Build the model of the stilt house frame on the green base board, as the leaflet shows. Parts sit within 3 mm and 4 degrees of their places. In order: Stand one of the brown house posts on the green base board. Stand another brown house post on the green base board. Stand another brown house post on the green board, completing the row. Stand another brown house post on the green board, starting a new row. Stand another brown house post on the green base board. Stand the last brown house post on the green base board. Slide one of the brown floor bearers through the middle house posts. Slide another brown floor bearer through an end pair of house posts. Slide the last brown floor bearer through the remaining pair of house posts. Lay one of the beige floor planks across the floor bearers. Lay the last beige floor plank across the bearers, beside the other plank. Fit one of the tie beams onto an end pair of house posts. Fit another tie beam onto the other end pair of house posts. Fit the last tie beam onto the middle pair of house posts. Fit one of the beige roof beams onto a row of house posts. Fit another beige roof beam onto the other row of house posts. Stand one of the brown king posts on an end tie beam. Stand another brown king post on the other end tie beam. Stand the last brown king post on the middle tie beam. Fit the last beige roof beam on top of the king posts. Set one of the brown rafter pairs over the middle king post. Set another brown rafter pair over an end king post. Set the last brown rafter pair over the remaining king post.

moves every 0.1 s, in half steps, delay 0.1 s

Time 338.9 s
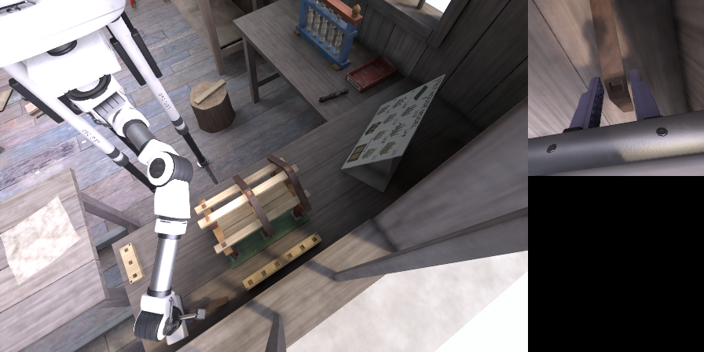C563 R426718239498600497538498408022e433635328

hold
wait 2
R500476500
R500448502500502500500
R504418510500506500500
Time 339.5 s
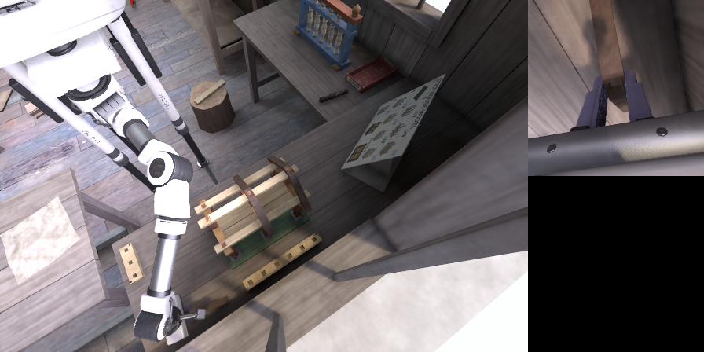C563 R426713239498600497538498407021e433632329

R510402522500512500500
R515400540500524500500
R521408558502536500500
R529418575502546500500
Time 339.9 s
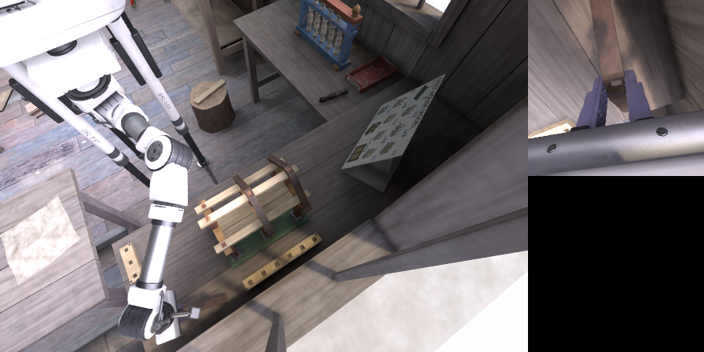C563 R428696245498600496526497403021e438620338

R532426583502550500500
R532432589502554500500
R530434589502556500500e542488589
R532436589502556500500e538494589
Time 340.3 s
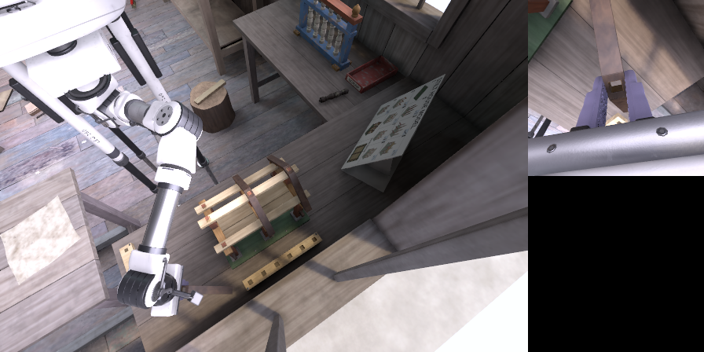C563 R435680262499600496489496401021e446612356

R534436587502554500500e530492589
R532434587502554502500e528504585
R532432587500556502500e524508584
R534434587500556500500e516498584
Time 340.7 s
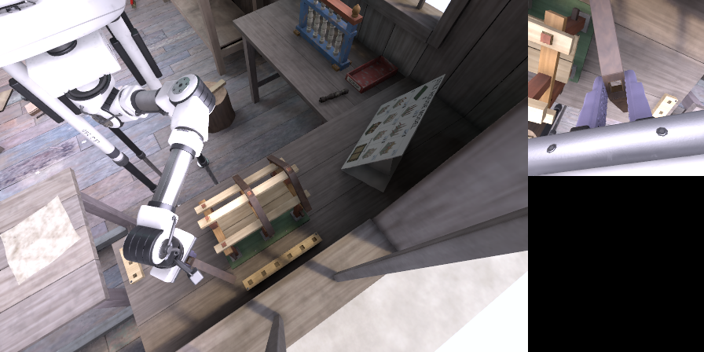C563 R442666280498600496452496412021e452612374

R534438589502556500500
R532458589502556500500
R532484583500554500500
R523516556500536500500
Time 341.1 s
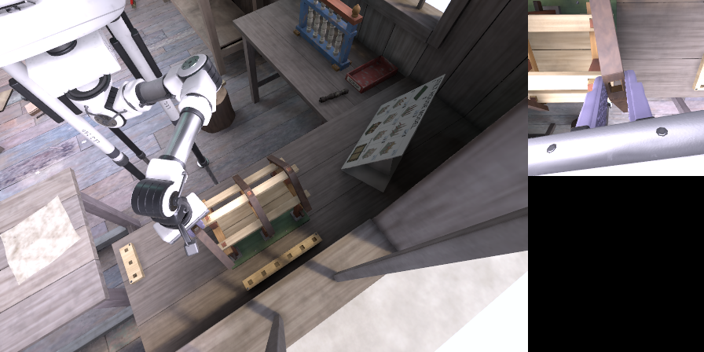C563 R450655300499600495419497442021e454612391

R512536526502516502500
R502532504
R500512500500500500500
hold
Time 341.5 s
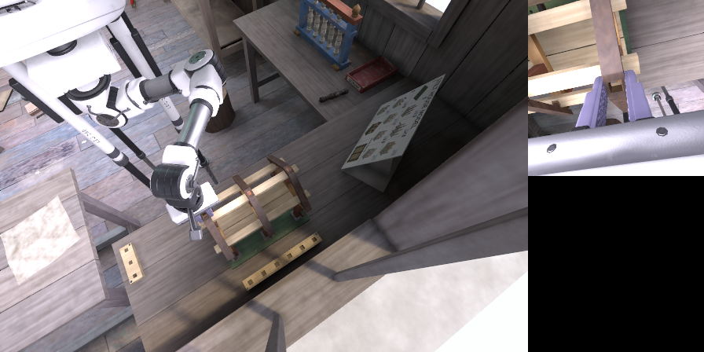C563 R451660304498600496415497448021e455615395

hold
R500500498
R500506498
R500508498
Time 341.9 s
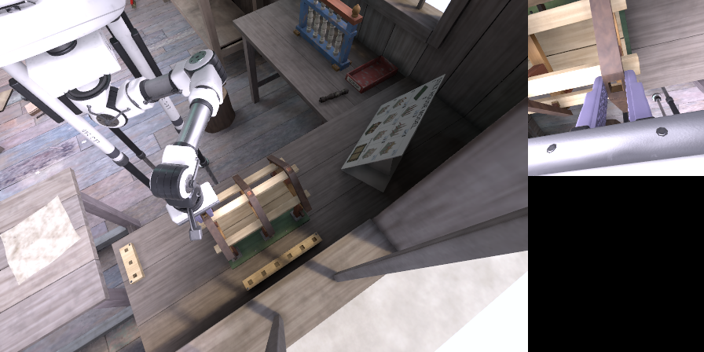C563 R451660304499600496415497448021e455615395

R500510500
R500510500
R500510500
R500510500
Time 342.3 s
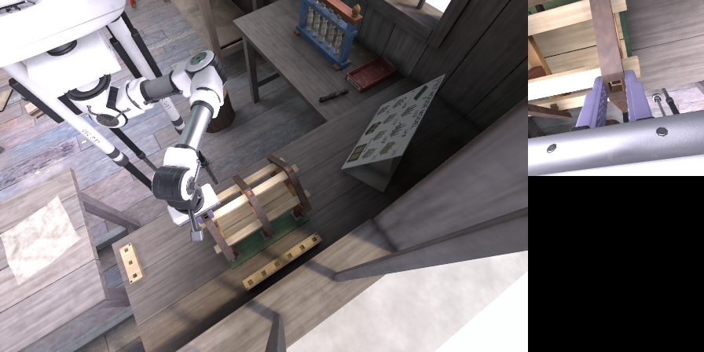C563 R451662304498600496415496448021e456616395

R500510500
R500510500
R500510500
R500508500
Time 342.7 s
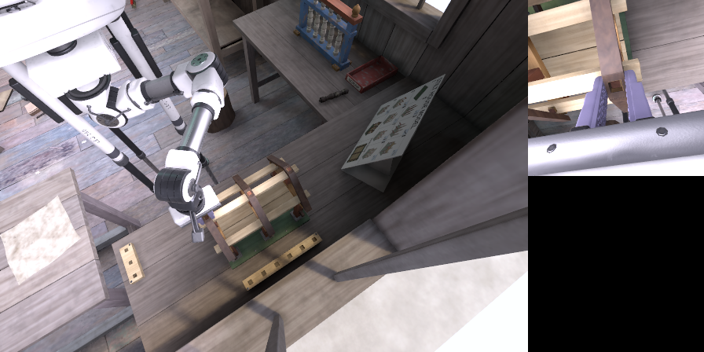C563 R451664303498600496415497448021e456617395

R500504500
hold
hold
R500500500500500500515
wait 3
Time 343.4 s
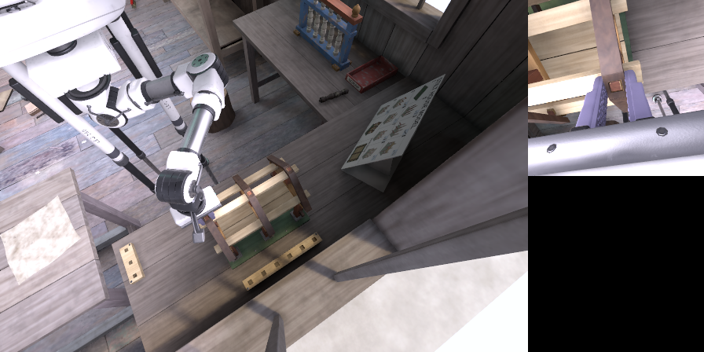C563 R451665303499600496415497448021e456617395

hold
hold
hold
hold
R500478502
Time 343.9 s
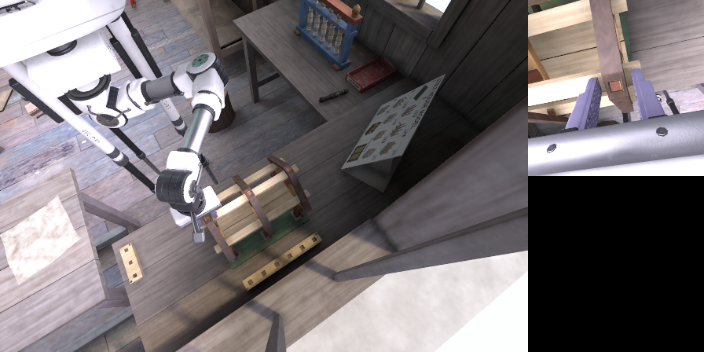C563 R451665303499600496415497448036e456617395

R494456506500500500534
R476444526
R455448549
R441450565
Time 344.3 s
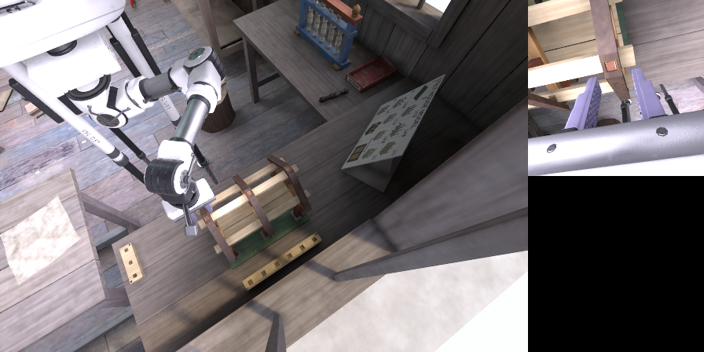C563 R446655309499600495415497448052e454612399

R435452569
R435456567
R439460563e485486548
R451468551
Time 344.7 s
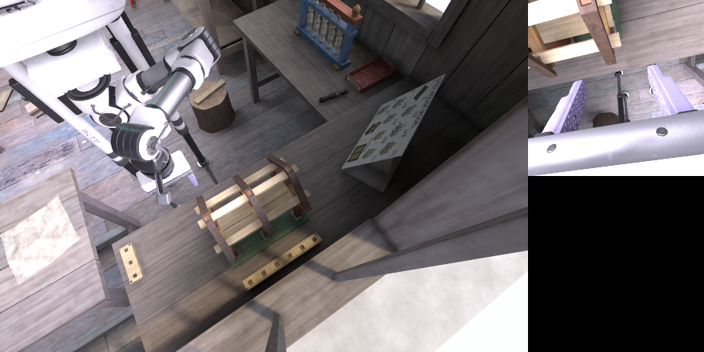C563 R433646322499600495415497448070e450607411

R465476537
R482488520
hold
hold
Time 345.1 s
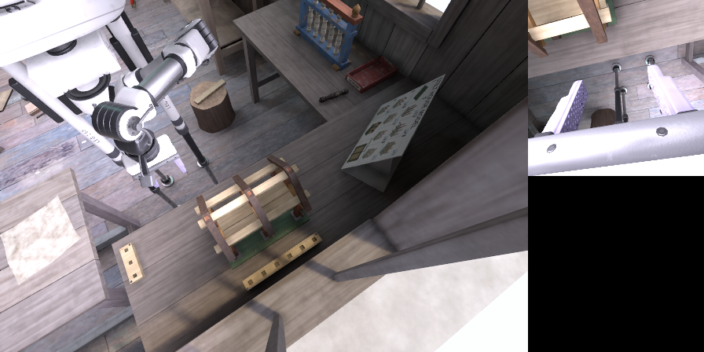C563 R429642328499600495415497448070e449606415

hold
hold
hold
hold
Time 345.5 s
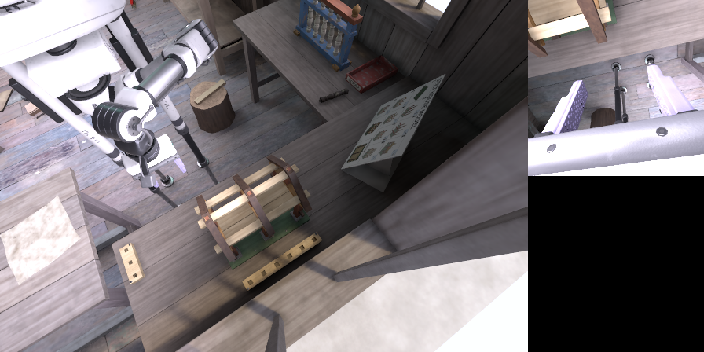C563 R429642328499600496415497448070e449606414

hold
hold
hold
hold
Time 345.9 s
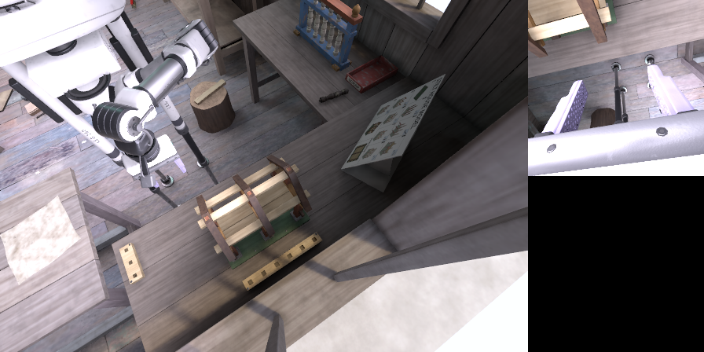C563 R429642328499600496415497448070e449606414

done
